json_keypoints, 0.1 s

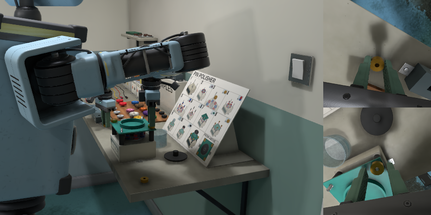R 416 -29 139, 0 0 -100, -47 -88 0, 35. L 439 372 16, 1 0 -100, 0 100 0, 23. Base. Camera -271 -1024 529, 57 78 -27, 81 -59 1
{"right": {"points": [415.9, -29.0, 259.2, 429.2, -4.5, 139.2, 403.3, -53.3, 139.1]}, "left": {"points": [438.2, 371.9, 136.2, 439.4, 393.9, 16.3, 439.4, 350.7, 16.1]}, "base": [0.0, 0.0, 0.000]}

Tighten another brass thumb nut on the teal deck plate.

{"right": {"points": [413.8, -31.9, 282.1, 423.7, -5.9, 162.1, 404.5, -57.7, 162.0]}, "left": {"points": [438.1, 372.0, 152.0, 439.4, 390.9, 32.0, 439.4, 353.6, 32.0]}}
